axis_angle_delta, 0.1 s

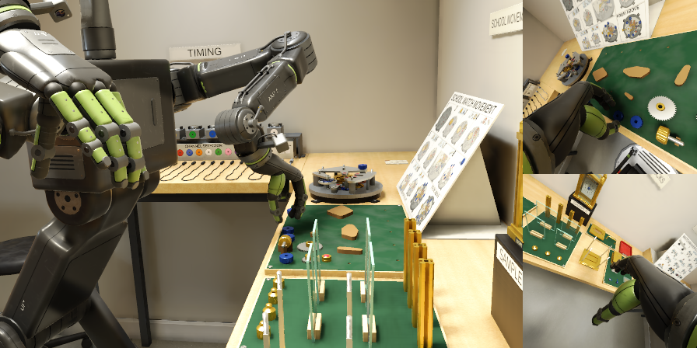R 350 -457 254, 0 0 -100, 100 0 0, 96, tips 15 -12 123, 21 106 124, 4 106 125, -13 107 122, -28 104 102. L 375 84 43, 0 -1 -100, -48 -87 0, 29, tips 15 -25 124, 23 -69 125, 6 -69 125, -10 -40 66, -21 -40 59. Base. Camera 683 -835 344, -36 91 -21, 93 35 -5

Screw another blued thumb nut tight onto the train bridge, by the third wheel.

right position: 0.0 -0.1 0.0; rotation: 0.92 0.31 -0.24 0.1
left position: -0.1 0.0 -0.8; rotation: -0.04 0.24 -0.97 0.1; thumb: 0.0 0.0 0.0; index: 0.0 0.0 -0.1; middle: 0.0 0.0 0.0; ring: 0.0 0.0 0.0; little: 0.0 0.0 0.0
base: 0.0 0.0 0.0
